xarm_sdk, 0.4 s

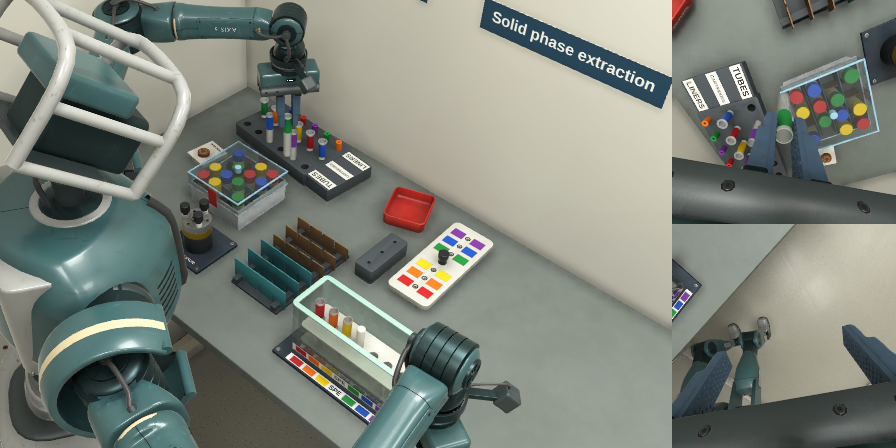R 381 -380 276, 0 0 -100, 0 -100 0, 110. L 443 422 219, 1 0 -100, -100 9 -1, 15. Base. Camera 59 -855 1188, 27 68 -68, 95 -32 6
right.set_servo_cartesian([381.4, -380.3, 276.2, 179.8, -0.1, 0.0])
right.set_gripper_position(850)
left.set_servo_cartesian([442.8, 422.5, 218.8, -179.5, 0.2, -95.0])
left.set_gripper_position(115)
base.move(0.0, 0.0, 0.0)

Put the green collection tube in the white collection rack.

right.set_servo_cartesian([381.5, -380.4, 276.6, 179.8, -0.1, 0.0])
left.set_servo_cartesian([445.4, 316.5, 224.6, -179.4, 0.0, -87.6])
left.set_gripper_position(74)
base.move(0.1, -0.1, 0.0)
